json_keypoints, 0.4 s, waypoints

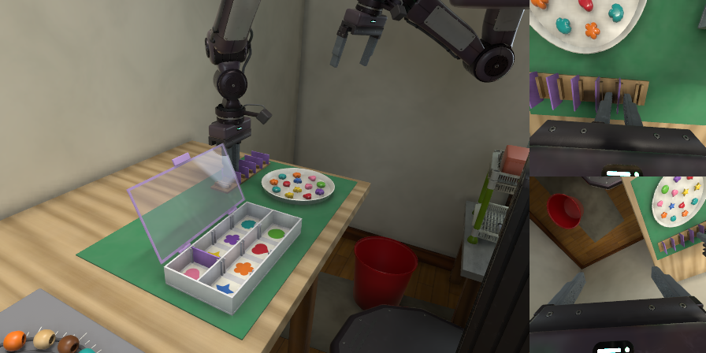R 377 -74 1066, 26 -4 -97, 26 97 2, 110. L 513 240 822, 0 0 -100, -14 99 0, 18. Camera -19 819 1169, 54 -73 -42, -79 -61 3
{"right": {"points": [346.5, -68.6, 1181.4, 360.8, -136.7, 1064.0, 394.0, -11.1, 1067.1]}, "left": {"points": [513.4, 240.4, 942.3, 510.5, 259.0, 822.3, 515.7, 221.2, 822.4]}}

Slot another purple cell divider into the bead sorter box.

{"right": {"points": [346.0, -68.5, 1181.5, 360.4, -136.6, 1064.2, 393.6, -10.9, 1067.3]}, "left": {"points": [512.7, 240.3, 936.3, 510.2, 258.8, 816.3, 515.4, 221.0, 816.4]}}
